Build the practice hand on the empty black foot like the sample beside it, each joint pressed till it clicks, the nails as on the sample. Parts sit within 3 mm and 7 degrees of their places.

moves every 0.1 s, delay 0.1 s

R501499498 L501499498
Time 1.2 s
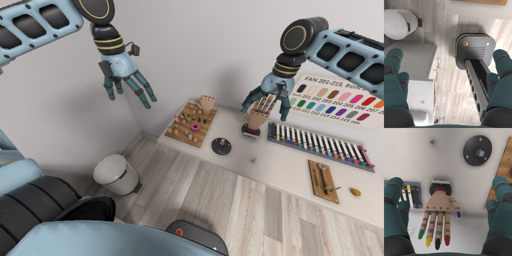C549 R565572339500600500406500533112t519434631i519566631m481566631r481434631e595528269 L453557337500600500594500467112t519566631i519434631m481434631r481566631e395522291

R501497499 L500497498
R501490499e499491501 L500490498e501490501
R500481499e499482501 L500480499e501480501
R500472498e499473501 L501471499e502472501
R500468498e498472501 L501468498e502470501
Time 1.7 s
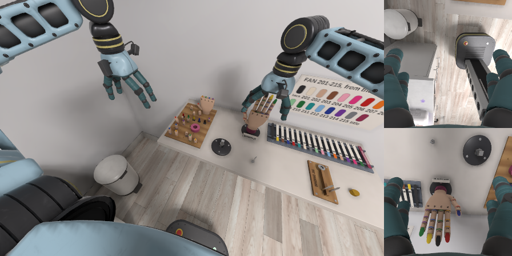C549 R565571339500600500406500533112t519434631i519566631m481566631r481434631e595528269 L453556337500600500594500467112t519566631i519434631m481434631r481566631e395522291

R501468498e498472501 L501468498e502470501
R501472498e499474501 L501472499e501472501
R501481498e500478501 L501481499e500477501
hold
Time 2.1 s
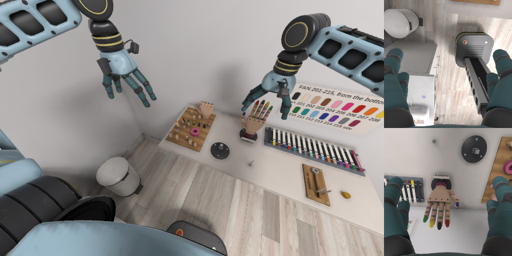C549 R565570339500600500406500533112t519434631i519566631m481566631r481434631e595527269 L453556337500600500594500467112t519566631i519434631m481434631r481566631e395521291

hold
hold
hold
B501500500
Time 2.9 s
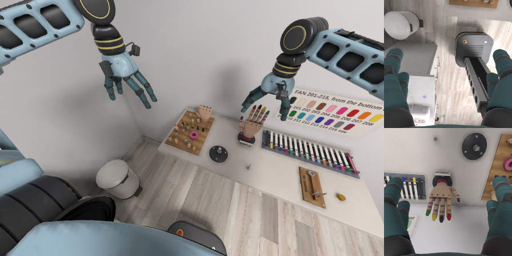C548 R565571339500600500406500533112t519434631i519566631m481566631r481434631e595528270 L453557338500600500594500467112t519566631i519434631m481434631r481566631e395522291

B545501487
B545501486
B541501487
B532500490
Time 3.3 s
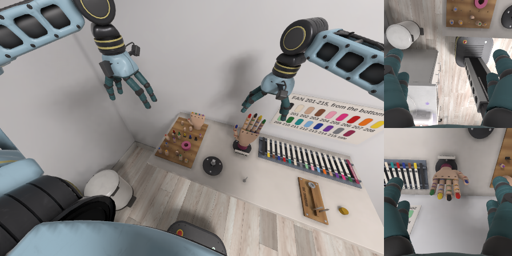C549 R565572338500600499406500533112t519434631i519566631m481566631r481434631e594528266 L453557337500600499594500467112t519566631i519434631m481434631r481566631e394522288

B520500494
hold
hold
hold
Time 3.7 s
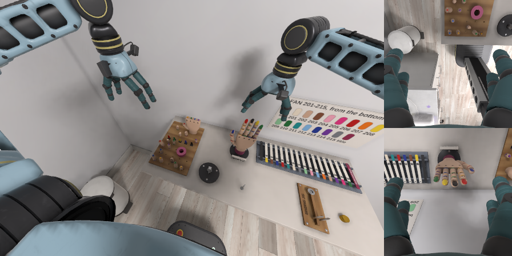C549 R564571338500600500406500533112t519434631i519566631m481566631r481434631e596528268 L452557336500600500594500467112t519566631i519434631m481434631r481566631e394523290

hold
hold
hold
R501500500
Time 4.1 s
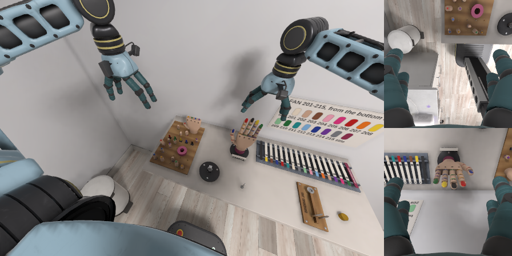C549 R565572338500600499406500533112t519434631i519566631m481566631r481434631e595528269 L453557337500600500594500467112t519566631i519434631m481434631r481566631e395522291

hold
hold
hold
hold
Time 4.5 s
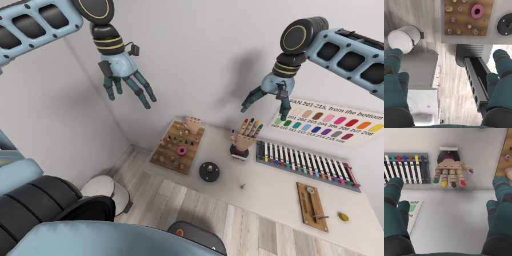C549 R565571339500600500406500533112t519434631i519566631m481566631r481434631e596528269 L453557337500600500594500467112t519566631i519434631m481434631r481566631e395523292

hold
hold
R512499485
R526499470
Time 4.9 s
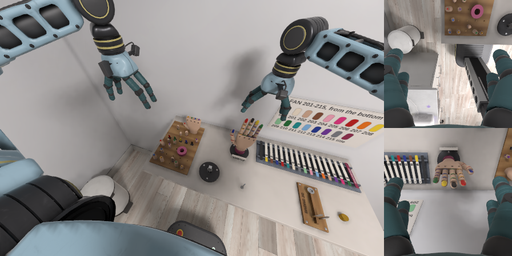C549 R565572338500600500406500533112t519434631i519566631m481566631r481434631e596528268 L453557337500600500594500467112t519566631i519434631m481434631r481566631e395522291

R542499453
R554499441e551504447
R562499432e552507434
R565500427e547511427
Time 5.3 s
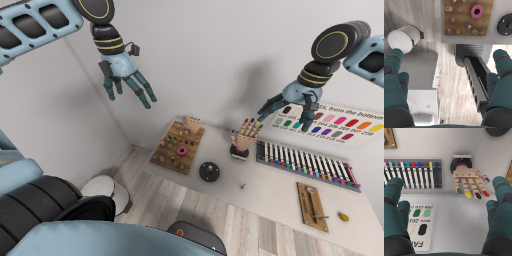C549 R581571321500600501406500533112t519434631i519566631m481566631r481434631e613529252 L453557337500600500594500467112t519566631i519434631m481434631r481566631e395523291

R564500427e539515425
R561500430e529517428
R553500439
R544500450
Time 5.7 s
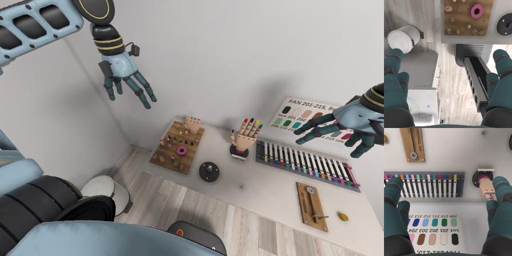C549 R603572297500600501406499533112t519434631i519566631m481566631r481434631e624535227 L453557337500600500594500467112t519566631i519434631m481434631r481566631e395523292

R528500467
hold
hold
hold
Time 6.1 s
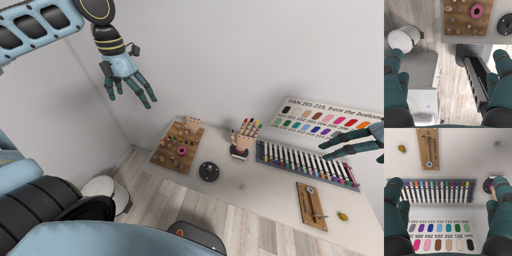C549 R608572291500600500406500533112t519434631i519566631m481566631r481434631e625538219 L453557338500600500594500467112t519566631i519434631m481434631r481566631e395523292

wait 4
R500499498
hold
hold
hold
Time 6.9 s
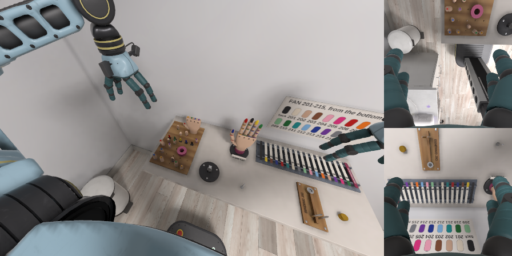C549 R608572290500600500406500533112t519434631i519566631m481566631r481434631e626538219 L453557337500600500594500467112t519566631i519434631m481434631r481566631e395523292

L500500499
L502503501501500499500
L505509505502500497500
L510516510504499495500
L514523515506499492500
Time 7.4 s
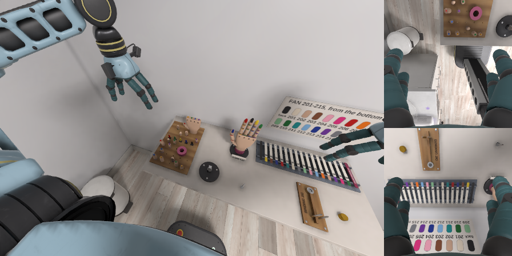C549 R608572290500600500406500533112t519434631i519566631m481566631r481434631e626538219 L455561340503600502595498468112t519566631i519434631m481434631r481566631e395523292

L519530519508498489500
L524536522510498486500e495522505
L528541525513498483500e494527505
L531543525515499480500e492529502
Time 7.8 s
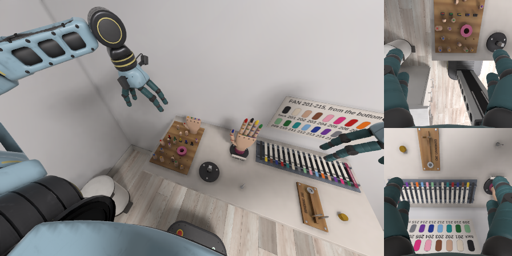C549 R608571290500600500406500533112t519434631i519566631m481566631r481434631e626538219 L462571347516598512594488469112t519566631i519434631m481434631r481566631e394529294

L534544524516499477500e490531499
L536542521518499475500e489532496
L537538517519500472500e487534492
L537530512522502470500
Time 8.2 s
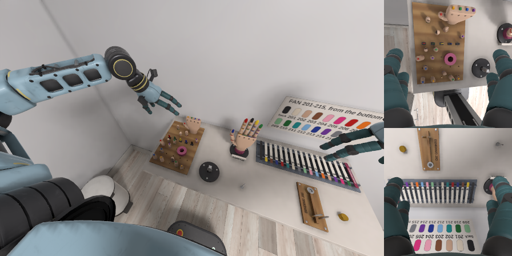C549 R608572290500600500406500533112t519434631i519566631m481566631r481434631e626538219 L475585355540587529589470466112t519566631i519434631m481434631r481566631e391539294

L536519509527505470500
L535504506535512472500
L536486504546521478500
L537472499556529487500
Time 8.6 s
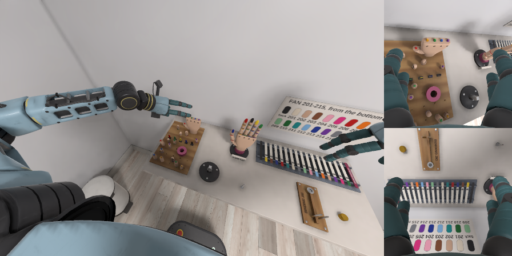C549 R608572290500600500406500533112t519434631i519566631m481566631r481434631e626538219 L487588359567556549573461444112t519566631i519434631m481434631r481566631e387547290

R500499499 L540465491563536497500
L542465480566541506500
L543470467567545510500e511493517
L541478453566548512500e512495518
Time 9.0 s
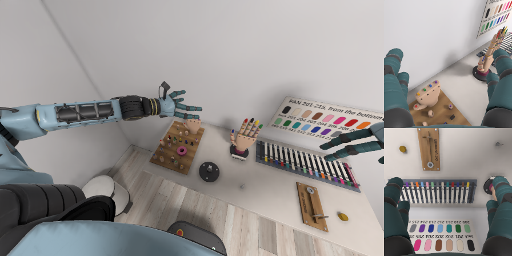C549 R608571290500600500406500533112t519434631i519566631m481566631r481434631e626538219 L503575353590520538532528409112t519566631i519434631m481434631r481566631e389546293

L537490438562552512500e512496517
L528503426556556513500e514498518
L516515420548559516500e513498517
L500528422541559520500e514503517
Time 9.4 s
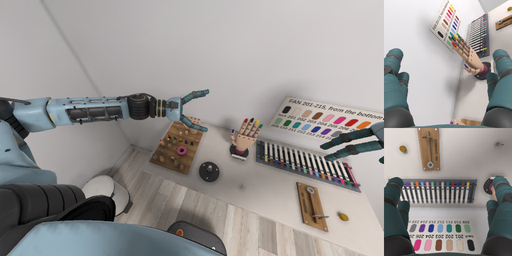C549 R608571290500600500406500533112t519434631i519566631m481566631r481434631e626538219 L513576328596525490474578443112t519566631i519434631m481434631r481566631e393545298

L484539433536556525500e513507516
Re500500501 L470546451533550530500e512509514
Re500500501 L459548473531542534500e511510512
Re500500501 L452545494529533536500e510511511
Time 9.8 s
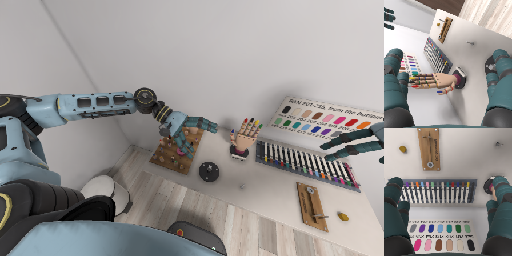C549 R608571290500600500406500533112t519434631i519566631m481566631r481434631e625538219 L503591312566563459431573500112t519566631i519434631m481434631r481566631e396548302

Re500500500 L449539512528524537500e509511509
L450531525528516536500e509511508
L452522533527509533500e507510506
L456514537525504530500e508512506
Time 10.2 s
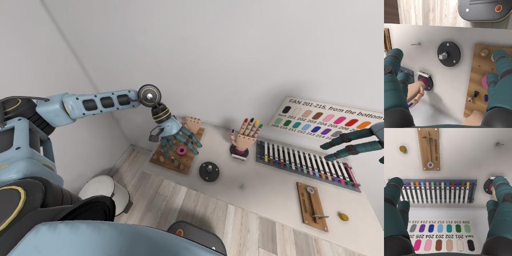C549 R608571290500600500406500533112t519434631i519566631m481566631r481434631e625537219 L485602320529592474412537532112t519566631i519434631m481434631r481566631e399551304

L461506536522500526500e507511505
L466501532519498522500e505508504
L472498527516496518500e504507503
L478497520512496513500e505505503
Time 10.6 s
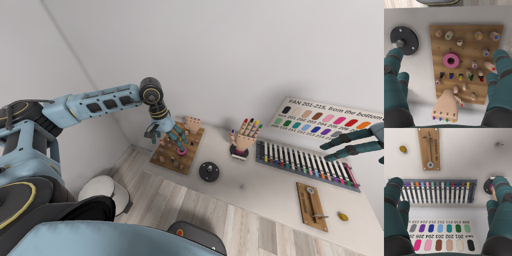C549 R608571290500600500406500533112t519434631i519566631m481566631r481434631e625538219 L474603331506600494406508534112t519566631i519434631m481434631r481566631e400554305

L486497514508497509500e502504502
L492498507
hold
hold
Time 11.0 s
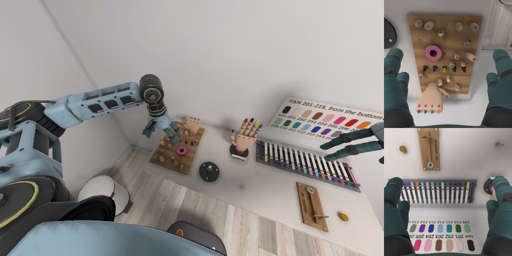C549 R608571290500600500406500533112t519434631i519566631m481566631r481434631e625538219 L471603334500600499405501533112t519566631i519434631m481434631r481566631e400555305

hold
L499499499501500500500
hold
L499497499
L500491499
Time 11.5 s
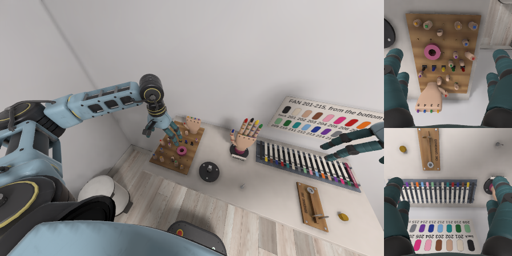C549 R608571290500600500406500533112t519434631i519566631m481566631r481434631e626538219 L471602334500600500405500533112t519566631i519434631m481434631r481566631e400555305

L503492501500501500500
L512510505500502500500
L521533509500504500500t500492500i500508500m500508500r500492500
L527551512500506500500t500488500i500512500m500512500r500488500
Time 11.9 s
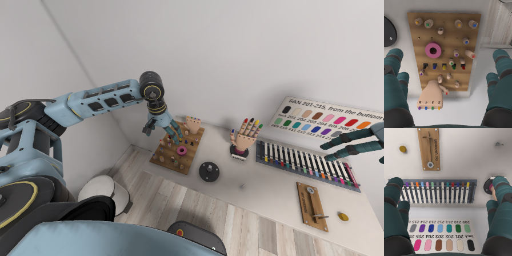C549 R608571290500600500406500533112t519434631i519566631m481566631r481434631e626538219 L473603335500600500406500534112t519566631i519434631m481434631r481566631e403556308

L528558513501508500500t500489500i500512500m500512500r500488500
L527560511501508500500t500489500i500511500m500511500r500489500
L523558509501507500500t500489500i500511500m500511500r500489500
L518550507501505500500t500489500i500511500m500511500r500489500
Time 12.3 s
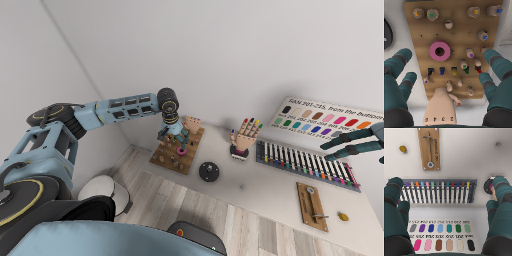C549 R608571290500600500406500533112t519434631i519566631m481566631r481434631e625538219 L482622339499600499409500542086t519551631i519448631m481448631r481552631e412564312

L513539505502504499500t500489500i500511500m500511500r500489500
L507524502t500490500i500511500m500511500r500489500
L503511501i500510500m500510500r500490500
Lt500499500i500501500m500501500r500499500
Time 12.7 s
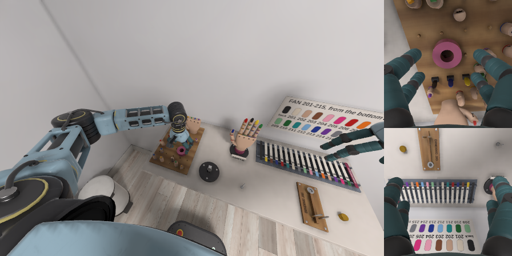C549 R608571290500600500406500533112t519434631i519566631m481566631r481434631e625538219 L487634341500600500411500545060t519537631i519461632m481461632r481539632e416569313

L499500499500500500500t500491498i500512498m500512498r500488498
Lt500499500i500501500m500501500r500499500
hold
hold
